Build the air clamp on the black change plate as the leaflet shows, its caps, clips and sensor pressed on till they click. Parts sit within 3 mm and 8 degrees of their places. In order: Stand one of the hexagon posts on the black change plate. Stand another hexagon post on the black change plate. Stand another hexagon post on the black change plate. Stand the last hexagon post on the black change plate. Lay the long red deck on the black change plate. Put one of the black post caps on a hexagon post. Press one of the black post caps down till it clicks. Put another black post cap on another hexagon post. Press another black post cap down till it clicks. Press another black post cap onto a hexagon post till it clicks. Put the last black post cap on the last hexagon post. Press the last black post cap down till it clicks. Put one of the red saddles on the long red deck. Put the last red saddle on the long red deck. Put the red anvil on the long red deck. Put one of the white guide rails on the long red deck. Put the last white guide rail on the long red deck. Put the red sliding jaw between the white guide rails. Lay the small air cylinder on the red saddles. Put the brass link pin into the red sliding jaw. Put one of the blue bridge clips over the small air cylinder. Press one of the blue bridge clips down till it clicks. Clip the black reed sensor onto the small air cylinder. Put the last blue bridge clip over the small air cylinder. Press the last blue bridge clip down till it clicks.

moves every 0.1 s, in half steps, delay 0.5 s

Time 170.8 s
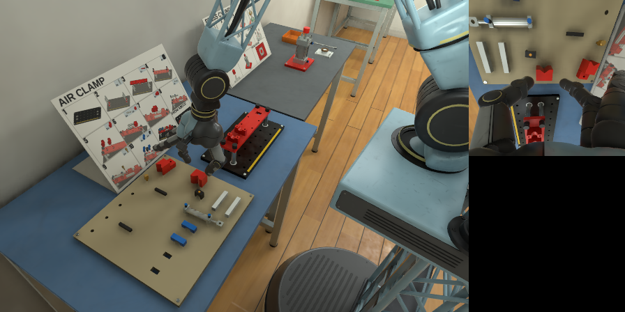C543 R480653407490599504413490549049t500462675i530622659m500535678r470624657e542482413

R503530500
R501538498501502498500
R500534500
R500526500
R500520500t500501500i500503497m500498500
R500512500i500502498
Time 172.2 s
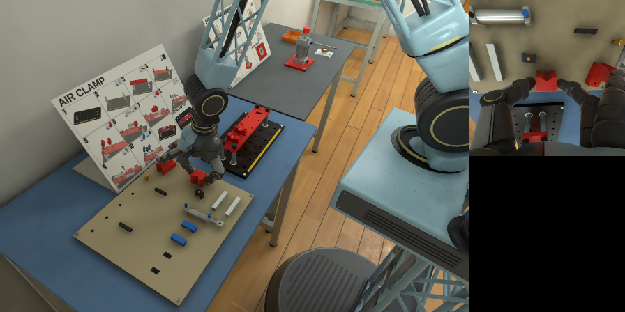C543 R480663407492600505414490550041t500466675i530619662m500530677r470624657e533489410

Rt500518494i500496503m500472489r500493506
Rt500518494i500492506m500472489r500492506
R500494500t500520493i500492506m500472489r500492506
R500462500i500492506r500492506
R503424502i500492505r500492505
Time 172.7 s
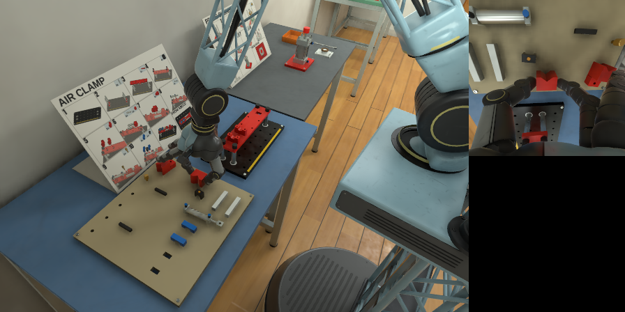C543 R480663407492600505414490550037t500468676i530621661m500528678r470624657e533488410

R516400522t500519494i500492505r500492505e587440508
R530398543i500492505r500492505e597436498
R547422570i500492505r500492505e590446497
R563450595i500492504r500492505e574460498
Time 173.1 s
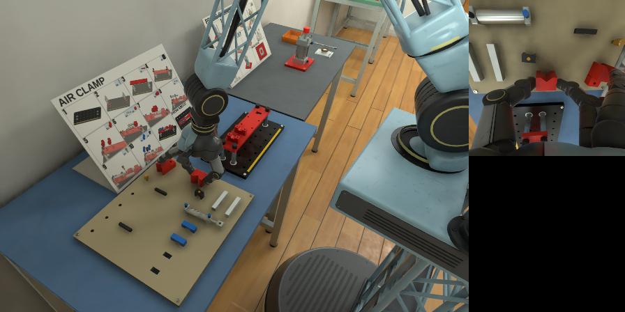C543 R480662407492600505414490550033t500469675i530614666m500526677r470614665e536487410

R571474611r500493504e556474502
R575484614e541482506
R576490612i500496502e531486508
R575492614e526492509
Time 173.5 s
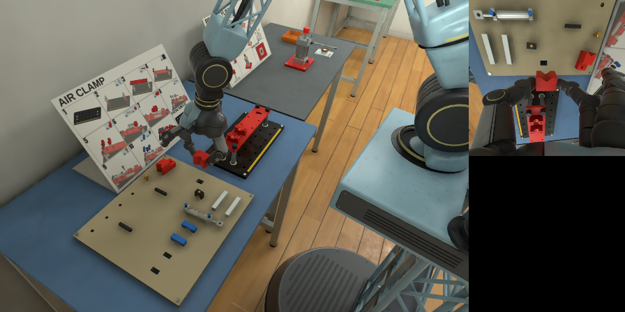C543 R483644411491599505414490550033t500469675i530606671m500526677r470606670e550476410

R575492614e522496511
R574492611e516498515
R572496607503498500500e517500528
R567504601e519506542
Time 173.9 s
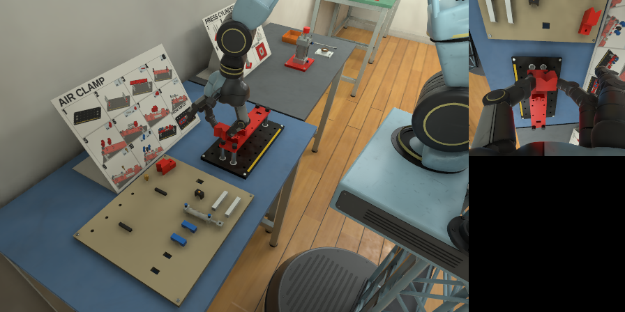C543 R500636436491599504414490550033t500469675i530597675m500526677r470598676e565469412

R553522580e506514549
R535538554
R516542525
R507534508
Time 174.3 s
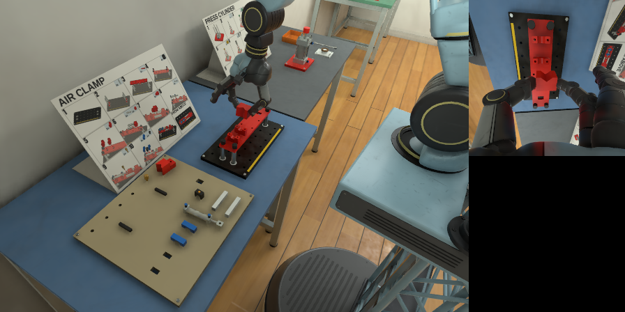C543 R516635461491599504414490550033t500469675i530594677m500526677r470597676e570469416

R503520500
R498508499
hold
R500500500
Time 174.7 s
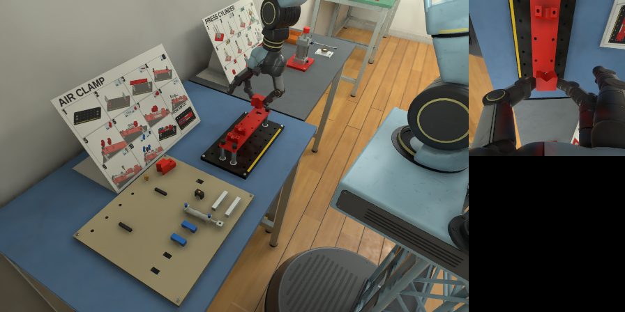C543 R526640476491599505414490549033t500469675i530594677m500526677r470597676e570473427

hold
hold
hold
R500502500498500499500
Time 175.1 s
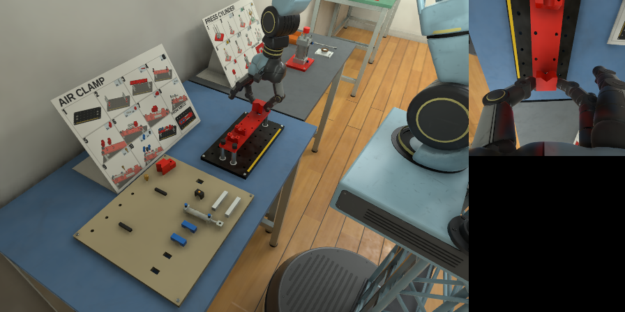C543 R526644476491599505414490549033t500469675i530594677m500526677r470597676e568474429

R500502500497502498500
R500504500497502498500
R500504500
R500506500
R500506500
R500508500
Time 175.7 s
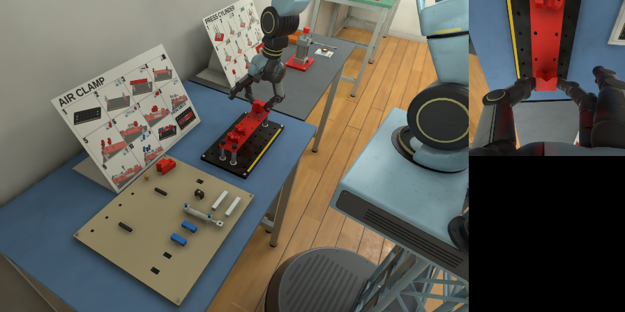C543 R526645476492600504414491550033t500469675i530594677m500526677r470597676e568474429

R500508500
R500510500
R500510500
R500508500
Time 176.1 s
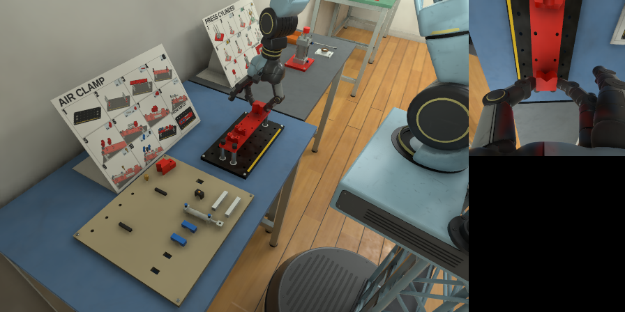C543 R526646476492600503414492550033t500469675i530594677m500526677r470597676e567475430

R500500500
hold
hold
hold
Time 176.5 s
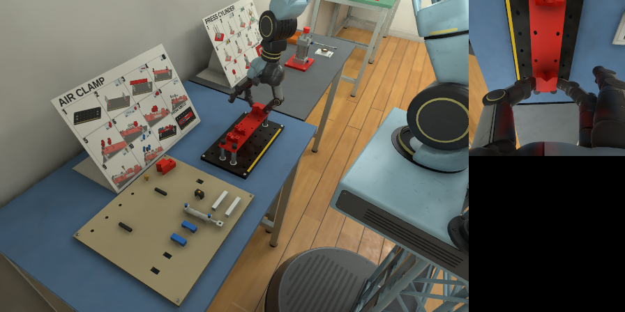C543 R526648476492600504414492550033t500469675i530594677m500526677r470597676e566476432

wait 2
Rt500516495m500476492
Rt500507498m500490497
Rt500499500m500500501
Rm500501500
Rt500499500
Rt500499500m500500499
Rt500498500m500501500
Rt500497500m500502500
Rt500498500m500501500
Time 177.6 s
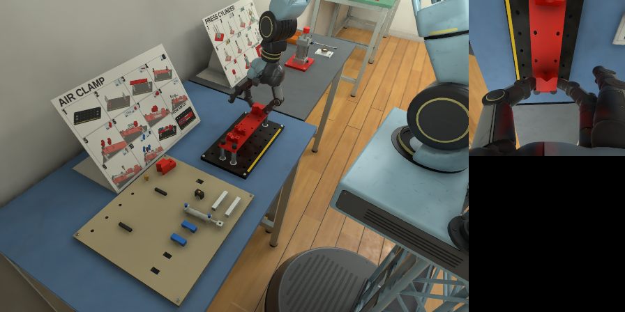C543 R526648476492600504414492550037t500468675i530594677m500528678r470597676e566476432

R500496500t500497500i500506497m500505500r500505497
R500492500i500517491r500515491
R500478500i500517491r500517490
R500462497t500501500i500524483m500499500r500523484
R492452474498500499500t500504500m500495500
R480450440t500508500m500491500
R467472410500500497500t500510500m500489500
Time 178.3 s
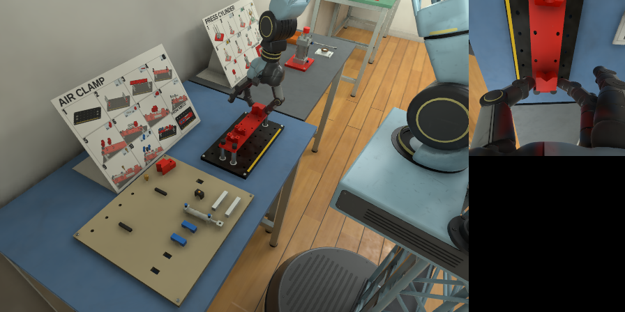C543 R526647476492600503414492550045t500464675i530600674m500533678r470602673e566476431

R462500391498498496500t500505500m500498500
R459518384498498496500t500506499i500498502m500491498r500499500
R458520383498500496500t500501500i500501500m500499500r500501499
R460520380t500504501m500496501
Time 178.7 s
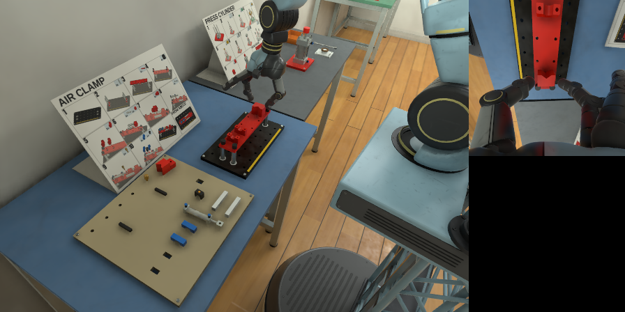C543 R524638470493600503414492550039t500467675i530623658m500530678r470623658e570470422

R459520382497500498500t500503501
R459520384497498498500t500501500m500500501
R458520383497498498500t500508498i500499501m500488496r500500499
R459520382497500498500t500502500i500502498m500499500r500502498
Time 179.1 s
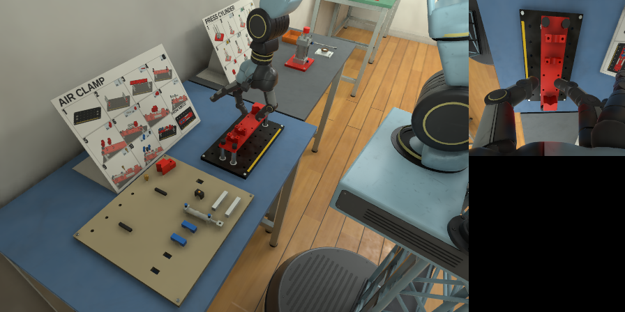C543 R517639449495600503414494550026t500473675i530624658m500522677r470622659e566469412

R461520383497500498500m500501500r500503497
R463520390i500502498
R466522399497500498500i500502498
R472530421r500505496
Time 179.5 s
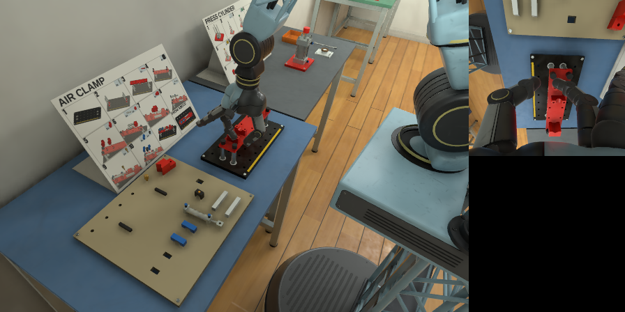C543 R507644420498600501413497550020t500476676i530623659m500519678r470622659e555471398

R479540444i500503497
R490538470497498500500r500503497
R497530488
R501518498
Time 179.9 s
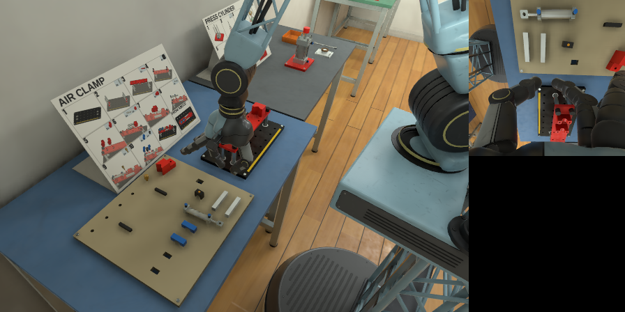C543 R500648398499600501413499550018t500478676i530623659m500520678r470621660e549473388

R500508500
hold
hold
hold
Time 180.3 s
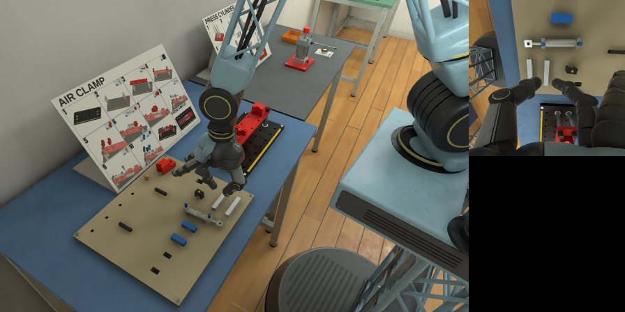C543 R496657388501600499413501549019t500478676i530622659m500520678r470625656e539480382

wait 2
R500514503501502498500t500501500i500502498m500499500r500499501
R501526506t500504499i500501499m500495499r500497503
R500532503501500498500t500501500i500503497m500499500r500500501
R500528503i500504496
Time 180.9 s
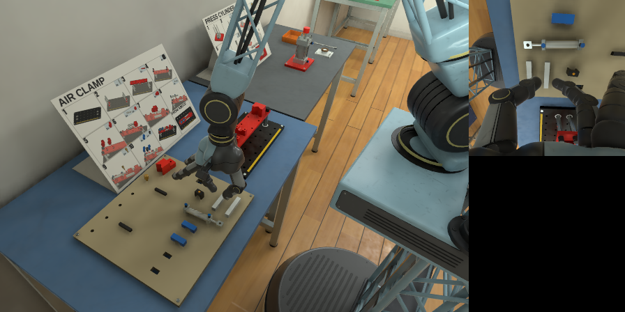C543 R496658388500600499413501549019t500478676i530622659m500520678r470625656e538480382

R502522501
R500516500i500505496
R503512500
Ri500503497
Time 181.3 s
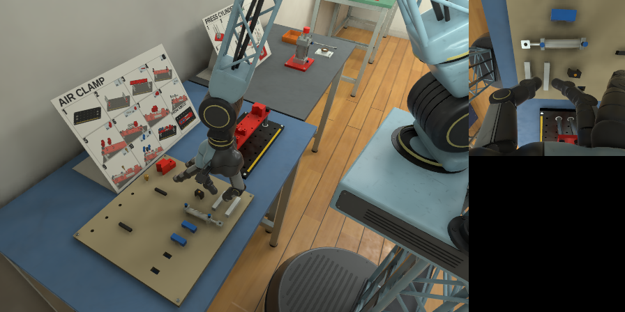C543 R496661388501600500413501550015t500479676i530621660m500518678r470624658e535483382

R500502500
hold
hold
hold
